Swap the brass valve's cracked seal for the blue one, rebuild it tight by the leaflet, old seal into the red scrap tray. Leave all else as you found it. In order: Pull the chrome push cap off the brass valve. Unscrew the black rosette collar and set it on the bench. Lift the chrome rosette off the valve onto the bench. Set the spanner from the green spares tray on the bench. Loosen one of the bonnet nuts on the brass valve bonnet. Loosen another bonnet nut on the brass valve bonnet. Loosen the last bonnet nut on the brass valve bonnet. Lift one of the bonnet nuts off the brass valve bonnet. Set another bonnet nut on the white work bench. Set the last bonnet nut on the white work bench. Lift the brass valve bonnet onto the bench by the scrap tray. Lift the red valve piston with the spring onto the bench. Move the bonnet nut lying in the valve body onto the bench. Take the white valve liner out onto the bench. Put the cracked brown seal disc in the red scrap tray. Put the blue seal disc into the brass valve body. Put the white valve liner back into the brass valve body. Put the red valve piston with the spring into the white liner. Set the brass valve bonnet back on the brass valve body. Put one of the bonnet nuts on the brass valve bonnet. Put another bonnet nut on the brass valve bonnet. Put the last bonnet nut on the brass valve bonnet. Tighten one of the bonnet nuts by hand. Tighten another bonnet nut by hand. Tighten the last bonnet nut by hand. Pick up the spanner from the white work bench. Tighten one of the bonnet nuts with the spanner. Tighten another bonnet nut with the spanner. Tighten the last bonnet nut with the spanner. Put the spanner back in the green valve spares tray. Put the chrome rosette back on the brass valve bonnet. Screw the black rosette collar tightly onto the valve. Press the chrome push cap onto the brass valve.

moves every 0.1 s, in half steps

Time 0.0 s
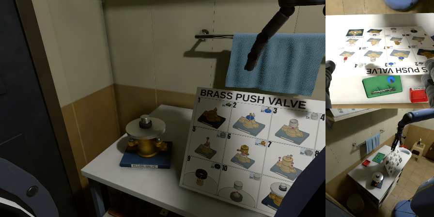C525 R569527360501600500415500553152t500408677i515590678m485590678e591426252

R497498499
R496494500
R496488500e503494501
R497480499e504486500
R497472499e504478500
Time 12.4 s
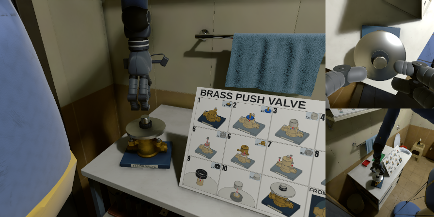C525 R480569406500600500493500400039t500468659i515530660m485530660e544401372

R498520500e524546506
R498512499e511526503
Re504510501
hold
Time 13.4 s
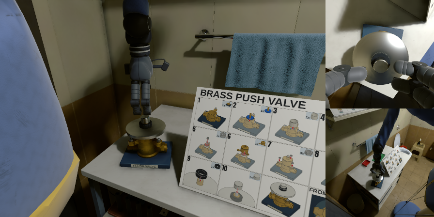C525 R480572407500600500497500400039t500468659i515530660m485530660e547407373

R498498499
hold
hold
R497514497e519532502
R495528497e532564505
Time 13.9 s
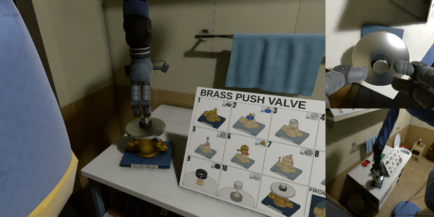C525 R480574406500600500497500400039t500468659i515530660m485530660e549409373

R497532497e536574504
R498528499e535566500
R496524499e527560500
R496520499e520544499
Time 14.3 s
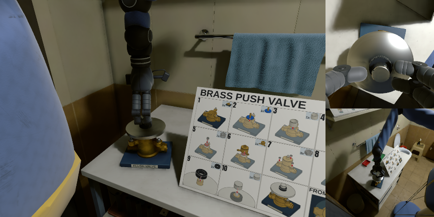C525 R480581407500600500496500400039t500468659i515530660m485530660e556423373

R498510499e510526500
R497502497
hold
Rt500505499i500496500m500496500
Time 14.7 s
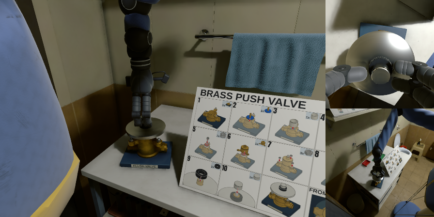C525 R480582407500600500496500400039t500468659i515530660m485530660e557426373

Rt500513499i500488500m500488500
Ri500488500m500488500
Rt500509500i500488500m500488500
Rt500497499i500500499m500500499
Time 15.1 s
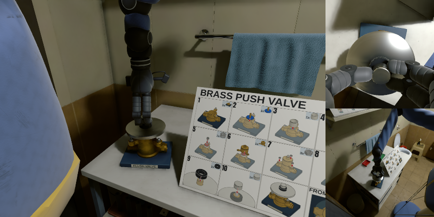C525 R480581407500600500496500400020t500478660i515520661m485520661e557426373

Rt500503495i500496496m500496496
Rt500511492i500492493m500491493
Rt500513492i500491494m500490494
Rt500515493i500487495m500487495
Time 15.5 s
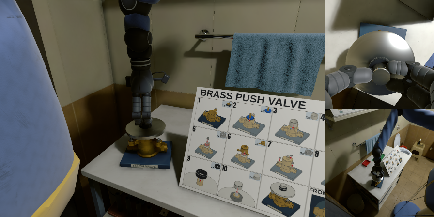C525 R480582407500600500496500400020t500478656i515520659m485520659e557426373

Rt500514494
hold
R498496499e508514498
R498494499m500487494e519518493
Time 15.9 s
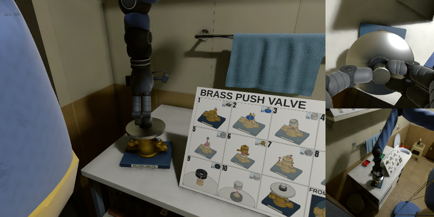C525 R480581407500600500497500400019t500478657i515520660m485520660e557426373

R498492499e517524494
R498490499e515520494
R496484499e509510496
R498480499
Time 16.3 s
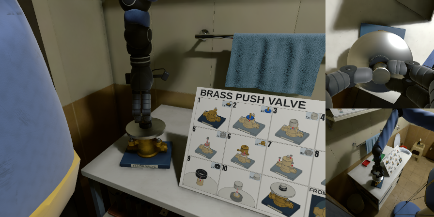C525 R480579406500600500496500400019t500478657i515520660m485520660e560429372

R498474499
R496474499
R496482501
R498490500
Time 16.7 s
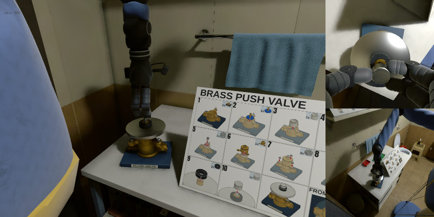C525 R480575407500600500496500400019t500478657i515520660m485520660e561426371

hold
hold
hold
R496498517500512500500
R496498542500526500500t500513494i500486493m500487493
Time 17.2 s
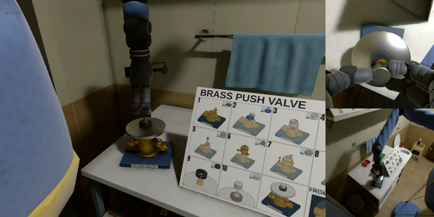C525 R480575408500600500493500400019t500478657i515520660m485520660e561426371

R496498569500540498500
R495498590500550498500e476522518
R492498603502558500500e468528522
R494500609502564500500e466534523
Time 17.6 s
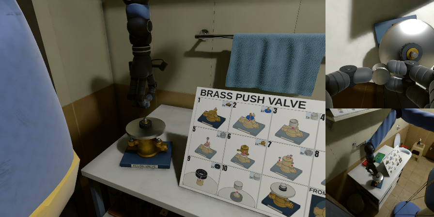C525 R479575427500600499458500409019t500478657i515520660m485519660e556431375

R494514602502566500500
R496534592501566498500
R495564573501566498500
R495590557504568499500
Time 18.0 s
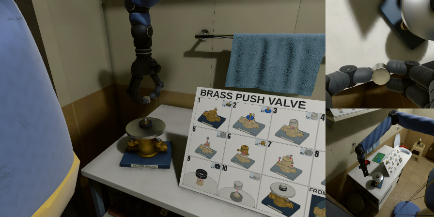C525 R479583447500600498419499441019t500478657i515520660m485519660e547445380

R497604548504568499500e463604515
R496602544503564497500
R495590538503556497500
R495578528504546499500
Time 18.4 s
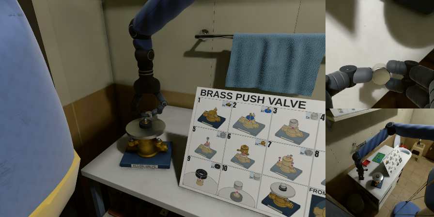C525 R478604457500600498401500486019t500478657i515520660m485519660e538466383

R498560517504530499500
R498548507504514499500
R499532502
R498518499t500510496i500489494m500490495
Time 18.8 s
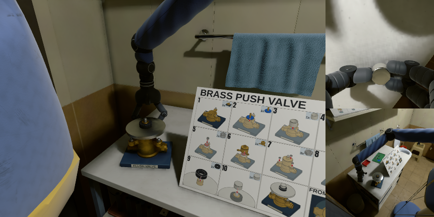C525 R478616460500600499400500501019t500478657i515520660m485519660e534476383

R498506499t500503499i500496499m500496499
Rt500499500i500501500m500501500
Rt500498500i500502500m500502500
Rt500497500i500504500m500504500
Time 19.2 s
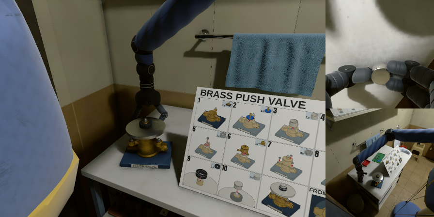C525 R478617460500600500400500500022t500476658i515520660m485520660e534477383

R500500498t500496500i500505500m500504500
Rt500491500i500510500m500510500
Rt500494501i500508500m500508500
R498496499i500505500
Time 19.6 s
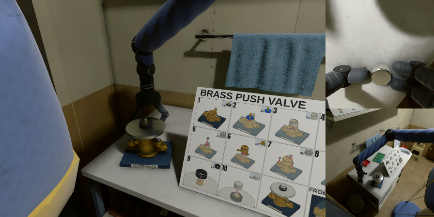C525 R478617460500600500400500500038t500468658i515529660m485529660e534477383

hold
hold
hold
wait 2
R498478499
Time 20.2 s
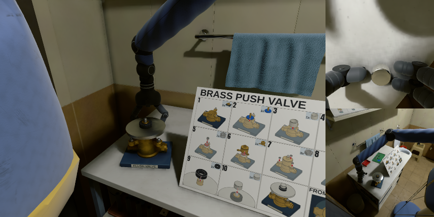C525 R478617460500600500400500500040t500468659i515530660m485531660e534477383

R497458497500504500500t500497500i500504500m500503500
R499438486500518500500e519468502
R497424472500534500500i500503500
R499410461500550500500
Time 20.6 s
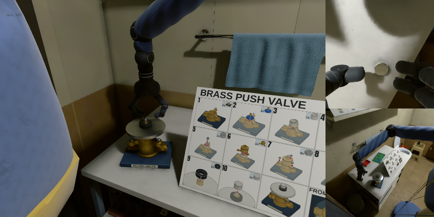C525 R478602456500600501402500519046t500465658i515534660m485533660e541469381

R499404453498562500500
R498400451498566500500e549470482
R498402449498568499500e541448484
R496420435496568499500e537448485
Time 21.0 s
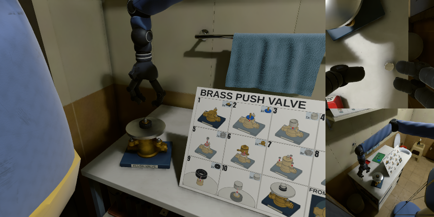C525 R479581446500600502423499564046t500465658i515534660m485534660e553461377

R497440422496568501500e541454482
R500470407498566500500e544466477
R500488399498562500500e540472478
R500498401496558501500
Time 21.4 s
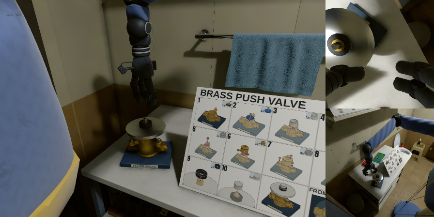C525 R479576426501600502462499592046t500465658i515534660m485534660e563451372

R500500409496554501500e536498477
R499500420498548500500e528500481
R497498429498540500500e526512481
R497500445496530501500e521516485
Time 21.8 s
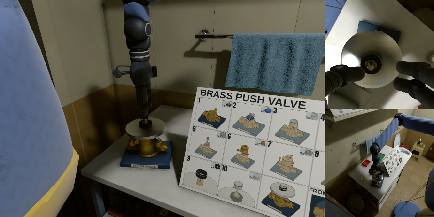C525 R480576409500600501495499600046t500465658i515534660m485534660e571452367

R500500465498520500500
R498496484498510500500
hold
R498498499500500498500
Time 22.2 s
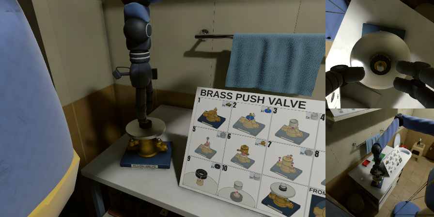C525 R480576406500600500502500600046t500465658i515534660m485534660e572453365

hold
R496498499500500500500
hold
hold
hold
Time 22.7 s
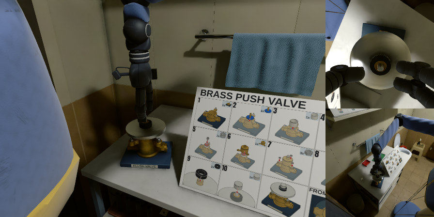C525 R480576406500600500502500600046t500465658i515534660m485534660e572453365

R499512496
R499528496
R500536498
R498534499
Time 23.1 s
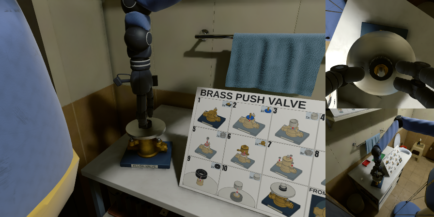C525 R480583406500600500502500600046t500465658i515534660m485534660e572457365

R498526499
R498514499
R497506497
hold
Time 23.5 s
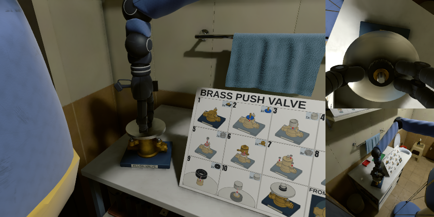C525 R480586406500600500502500600046t500465658i515534660m485534660e572460365

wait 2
Rt500507500i500491500m500491500
Rt500511500i500488500m500489500
Rt500506500i500494500m500495500
Rt500499500i500499500
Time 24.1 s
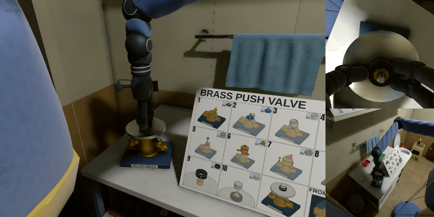C525 R480586406500600500502500600035t500471659i515528661m485528661e572460365

Rt500503497i500496497m500496497
Rt500509495i500491496m500491496
Rt500513494i500488495m500489495
hold
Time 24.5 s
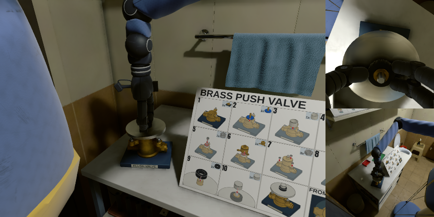C525 R480586406500600500502500600033t500472658i515527660m485527660e572460365

R498496499500478500500t500512495i500488496m500488496e499488502
R500496498500440500500
R500496498500414500500
R500496498500406500500i500488495e490468509
